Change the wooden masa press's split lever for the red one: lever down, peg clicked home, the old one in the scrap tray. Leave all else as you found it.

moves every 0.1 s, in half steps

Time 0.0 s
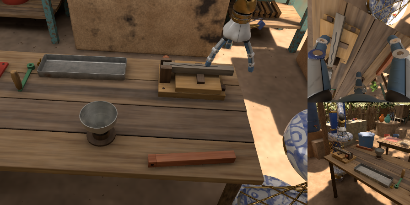C545 R570642449499600501486501401142t500418647i571541647m429541647e625538406

hold
hold
B499498502
B497497505
B496495508
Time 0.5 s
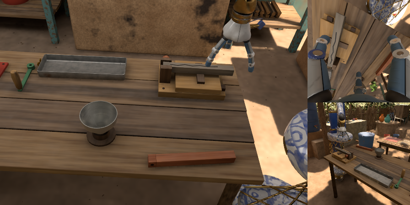C545 R570642449500600501487500401142t500418647i571541647m429541647e626538406

B495493510
B494491512
B492490514
B491489517
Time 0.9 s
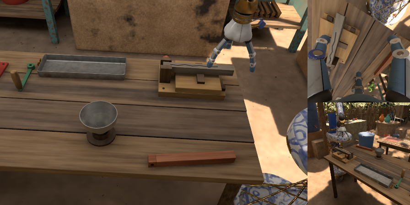C545 R571642449499600501490501400142t500418647i571541647m429541647e628538408

B490487519
B489485521
B487483524
B486481526
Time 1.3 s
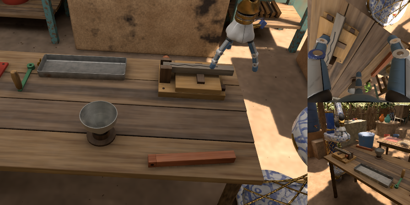C545 R572642448499600501497501400142t500418647i571541647m429541647e632538411

B485480528
B485479530
B484477533
B482476534
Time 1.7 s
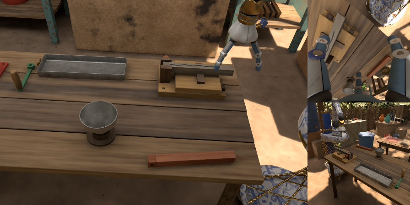C545 R575642448499600501506501400142t500418647i571541647m429541647e637538416

B481474536
B480473538
B479471541
B478470542
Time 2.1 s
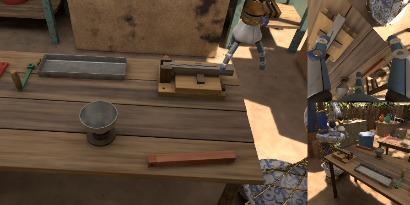C545 R578642447499600500517501402142t500418647i571541647m429541647e644538423

B478469544
B477468546
B476466548
B475465549
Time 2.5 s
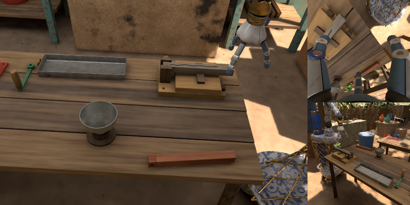C545 R582642447499600500531501405142t500418647i571541647m429541647e650538431

B474464550
B474462552
B473461554
B473461555
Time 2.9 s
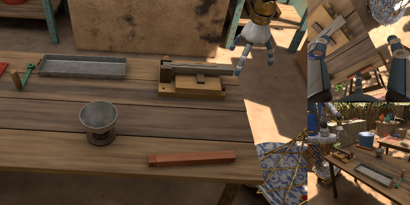C545 R585642448499600500545501411142t500418647i571541647m429541647e655538443

B472460556
B471459557
B470458558
B470457559
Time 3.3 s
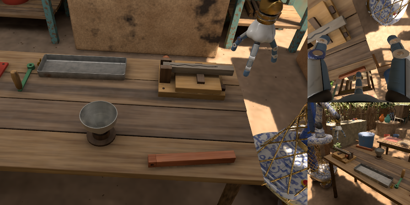C545 R590642449499600500559501420142t500418647i571541647m429541647e660538456

B471457560
B470457561
B469456562
B469455562
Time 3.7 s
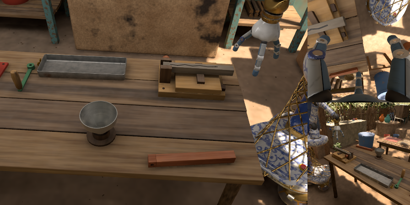C545 R594642451499600500573501432142t500418647i571541647m429541647e662538470

B469454563
B469454563
B468455563
B468454564
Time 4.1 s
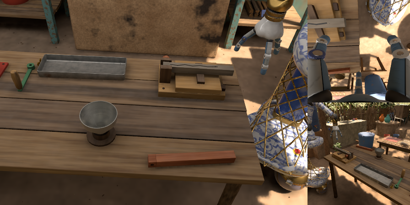C545 R598642454499600500584501446142t500418647i571541647m429541647e661538485

B468454565
B468454564
B468454564
B468453564
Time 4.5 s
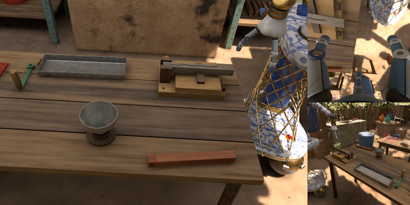C545 R601642458499600500593501463142t500418647i571541647m429541647e657538500

B468454564
B468454563
B469454563
B469455563
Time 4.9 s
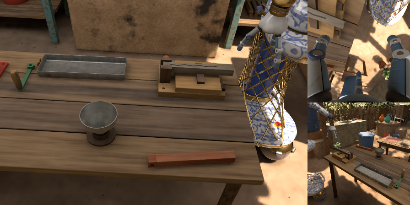C545 R604642462499600499598501481142t500418647i571541647m429541647e651538514

B469456562
B469456562
B470456561
B470456560
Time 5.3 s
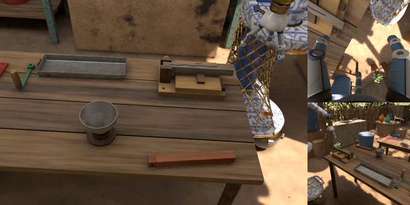C545 R605642467499600499600501499142t500418647i571541647m429541647e642538526

B470457559
B471459558
B472460557
B472460556
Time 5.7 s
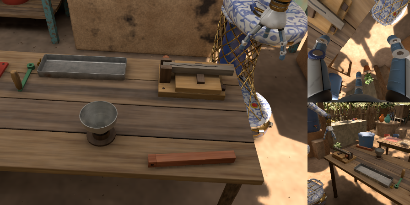C545 R606642471500600499599501516142t500418647i571541647m429541647e632538536

B472460555
B473461553
B474463552
B475464550
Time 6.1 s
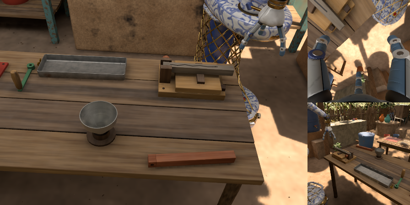C545 R606642475500600499596501530142t500418647i571541647m429541647e622538544

B475465549
B476466548
B477468546
B478469544
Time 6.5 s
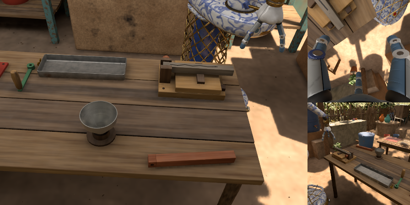C545 R606642479500600499590501544142t500418647i571541647m429541647e612538549

B478470542
B479471540
B480473538
B481474536
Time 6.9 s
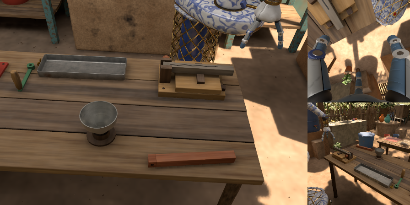C545 R605642482500600499584501554142t500418647i571541647m429541647e602538552

B482476535
B483477533
B485479531
B486480528
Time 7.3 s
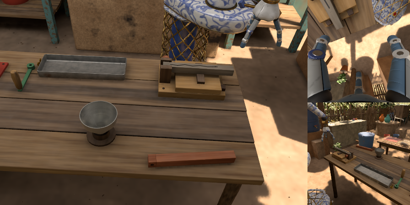C545 R604642484500600499578501562142t500418647i571541647m429541647e595538554

B487482525
B487483523
B488485521
B490487519
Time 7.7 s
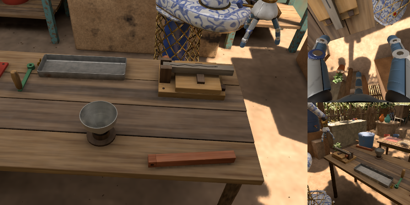C545 R603642486500600499575501567142t500418647i571541647m429541647e589538555

B492488517
B493490515
B493492512
B494494509
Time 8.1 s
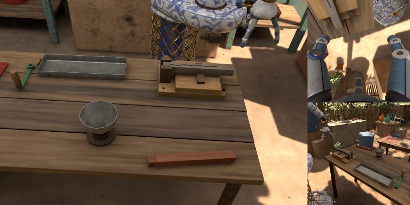C545 R603642487500600499571501570142t500418647i571541647m429541647e585538555

B496495507
B498496505
hold
B500494501
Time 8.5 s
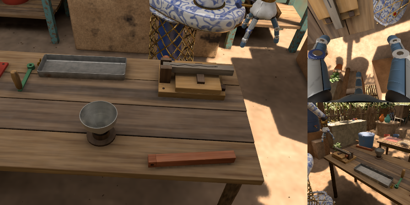C545 R603642487500600499570501571142t500418647i571541647m429541647e584538555

B500484500
B500472500
B501466499
B501468499
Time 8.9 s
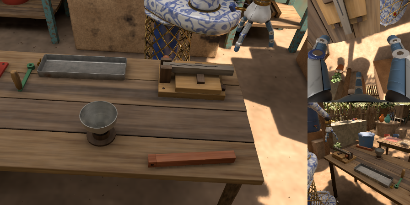C545 R594642478500600499571500571142t500418647i571541647m429541647e577538548

B501478500
hold
hold
hold
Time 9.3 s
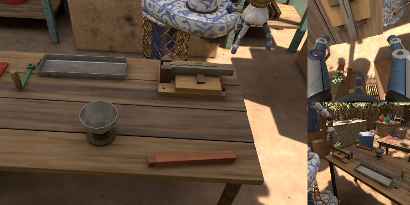C545 R592642476500600499570500571142t500418647i571541647m429541647e573538544

hold
hold
hold
R490500501500508500500t500502500i499499500m501499500
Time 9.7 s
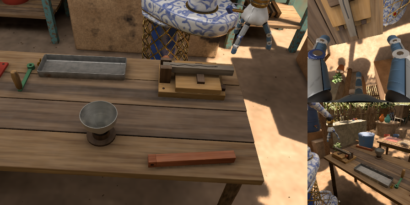C545 R592642476500600499571501571142t500418647i571541647m429541647e573538544

R478502503500520500500t500507500i494497500m506497500
R460504507500538500500t500512500i490494500m510494500
R444506508500552500500t500511500i490495500m510495500
R432508510500564500500t500509500i491495500m509495500
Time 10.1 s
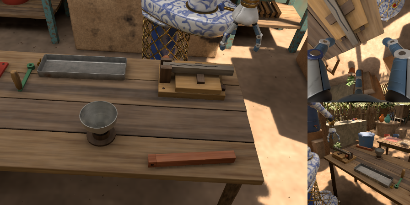C545 R582643477500600499589500546123t500431647i560535647m440535647e572538545

R426510512500572500500t500506500i491495500m509495500
R422510512502574499500t500505500i491494500m509494500
R420510512503574501500t500505500i491495500m509495500
R422510512501574502500t500506500i491495500m509495500
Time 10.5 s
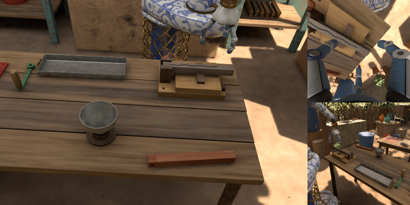C545 R566645479500600500600500493102t500438647i550529647m450529647e569537547

R424508511501574502500t500507500i491495500m509495500
R422508512501574502500t500508500i491494500m510494500
R422510512501574502500t500508500i490494500m510494500
R422510512501574502500t500508500i491495500m509495500
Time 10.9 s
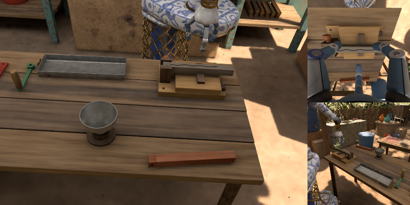C545 R549647482500600500582500442079t500447647i539522647m462522647e566537546

R422510512500574500500t500508500i496498500m505497500
R422510512500574500500t500509500i496498500m503498500
R422508512501572502500t500503499i498499499m502499499
R424510511501572502500t500511498i483490495m516491495
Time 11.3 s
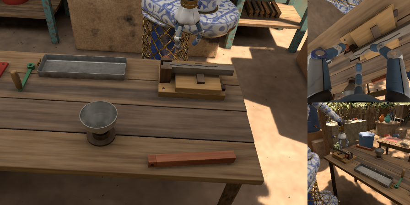C545 R532649484500600500540500408066t500455647i534520647m466520647e563538543

R425512510501570502500t500502500i499499500m501500500
R436520509501560502500t500502500i501500500m499500500
R450528508501548502500t500501501i507504502m493504502
R470538506501528502500
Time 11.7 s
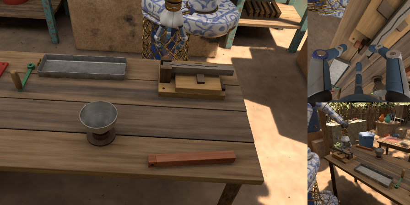C545 R520654486500600500500500400061t500460647i532518646m468519646e560541537

R486542503500514500500
R496536501i501501500
R500524500
hold
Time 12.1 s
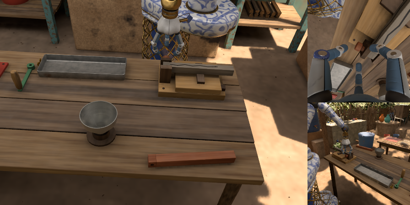C545 R519661486500600500497501400062t500461647i533519647m467519647e558544532

R500502500
hold
hold
R502500499
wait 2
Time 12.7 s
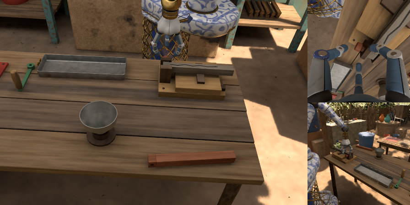C545 R519661486500600500497500400062t500461647i534520647m467519647e558544532

hold
R500506500
R500512500
R501524502498500501500
R501532502
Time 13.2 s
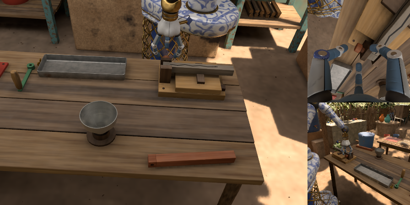C545 R519664486500600500497500400062t500461647i534520647m467519647e558545530

R501536502
R500534500
R500524500
R500514500
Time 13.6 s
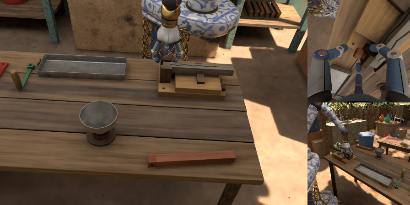C545 R519671486500600500497500400062t500461647i534520647m467519647e556548526

R500508500
hold
hold
hold
Rt500506500i495497500m505497500
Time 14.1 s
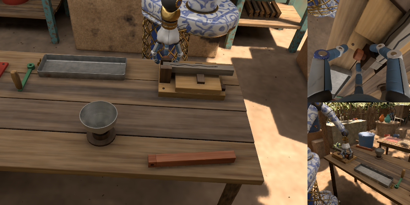C545 R519672486500600500497500400062t500462647i534519647m467519647e556549526

Rt500512500i490494500m510494500
Rt500513500i490494500m511494500
Rt500513500i490494500
Rt500503499i494497498m507497498
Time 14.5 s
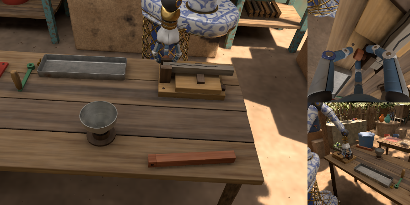C545 R519672486500600500497500400037t500477647i524512647m475513647e556549526

Rt500518491i475487487m526487487
Rt500532480i460479470m541478470
Rt500538473i456476458m545476457
R501498502t500532476
Rt500531477i458478460
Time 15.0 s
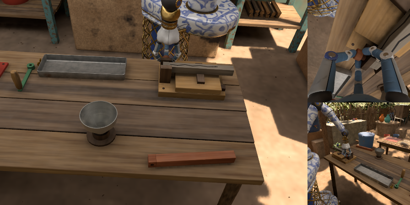C545 R519672486500600499497499400021t500486642i518508643m482509644e556548526

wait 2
R502498506
R501498510
R502498518
R503498527
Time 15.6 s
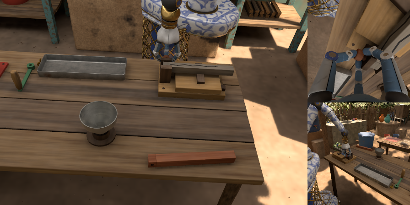C545 R519672487500600499497499400020t500487642i518510644m482510644e556548527

R501498529t500528479i458475459
R500498525
R501498523t500528478i458475459m540472459
hold
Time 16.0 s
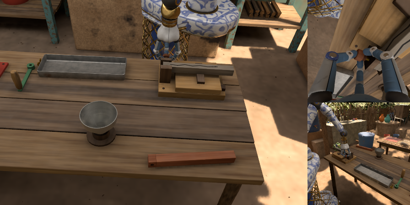C545 R519672490500600499497499400020t500488642i517511644m485514644e556547529

hold
hold
R501500504t500516490i475485484m524483484
R500500500t500501500i499500500m501500500
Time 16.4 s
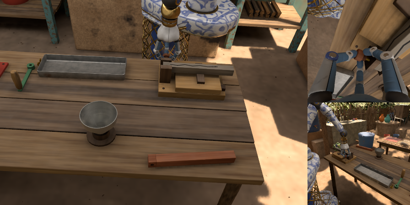C545 R519672490500600499497499400020t500488642i517511644m484513644e556547528

R500498500t500499500i500501500m500501500
R500500500t500499499i501501500m499501500
Rt500499499m499500500
Rt500498500i501501500m498500500
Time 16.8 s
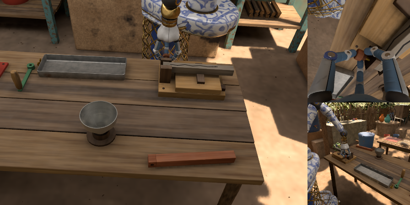C545 R519672490500600499497499400026t500485642i520512645m482515645e556547528

Rt500490502i506503501m493501501
Rt500486503i508504501m491501501
Rt500488503i506502501m493500501
Ri502501501
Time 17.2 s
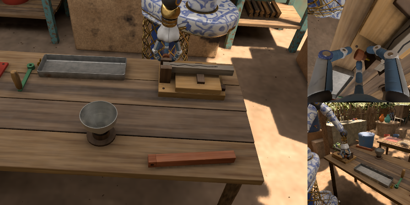C545 R519672490500600500497500400044t500471645i526516646m474516646e556547528

Ri500500501m499500501
Rt500499501i500500501
Rt500501501i499499501m501499501
R500500494501500502500t500507500i494496500m506496500
R499500490t500512500i489493500m510494500
R499500492t500505499i493496498m506496498
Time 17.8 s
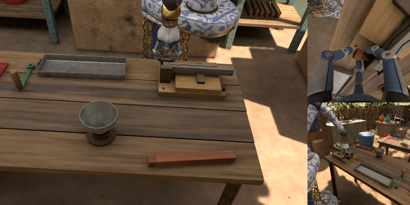C545 R519672489499600500497500400033t500476646i522513647m478513647e556548527

Rt500518492i477487487m523487487
Rt500499500i497498500m503498500
Rt500510496i489493495m511494495
Rt500525486i472483480m528484480
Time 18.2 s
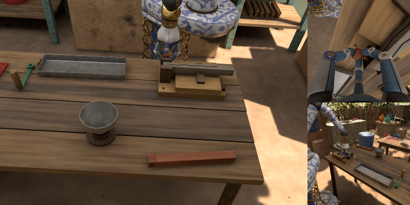C545 R519672488499600500497500400022t500480646i515509645m484509645e556548527

R501500504t500538472i459476457m541476458
R499500511t500537472i460476457
R501500521t500535474i461476459m539477460
R501500535t500533476i462475460m538476461
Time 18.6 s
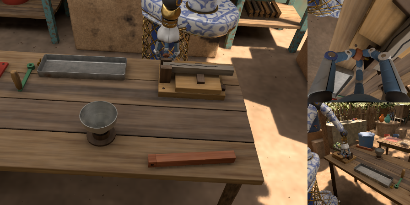C545 R519672489499600499497499400018t500484644i513510644m486510644e556547528

R503500547t500532477m538474461
R504500556
R503500554
R502500537
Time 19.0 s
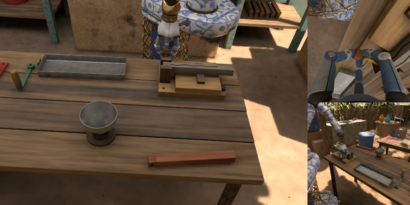C545 R520672499499600499497499400018t500483644i513510644m486509644e555544533

R500500525
hold
hold
hold
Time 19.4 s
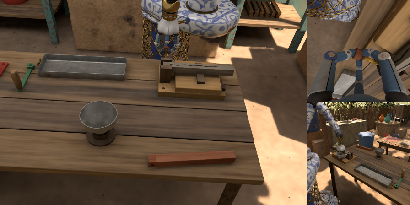C545 R520672502499600500497500400018t500483644i513510644m486509644e555543534

R490498501
R477498501
R456500502
R439500500
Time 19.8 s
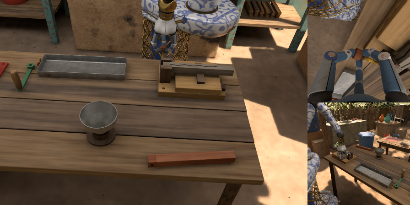C545 R515672502499600500497500400018t500483644i513510644m486509644e553544534

R429500490
R430502475502500499500
R443506450504498501500t500532477i463474460
R456510424504498501500
